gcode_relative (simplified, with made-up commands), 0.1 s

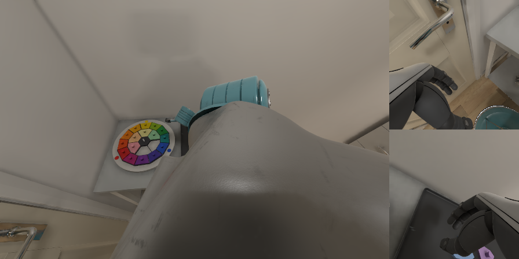R 221 -523 90, 1 0 -100, 1 -100 0, 28, tips 15 25 125, 23 68 125, 7 68 126. L 312 109 172, -37 -30 -88, -87 -22 44, 60, tips 15 -9 124, 21 -84 125, 4 -84 125. Base. Head -73 52. Camera 57 -72 672, 18 -59 -78, -96 -29 0

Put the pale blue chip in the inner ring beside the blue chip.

T1 G91 G1 X-21.8 Y-8.6 Z-2.7 A0.0 B0.0 C0.0 S28.2
T2 G91 G1 X0.0 Y0.0 Z0.0 A0.0 B0.0 C0.0 S60.0
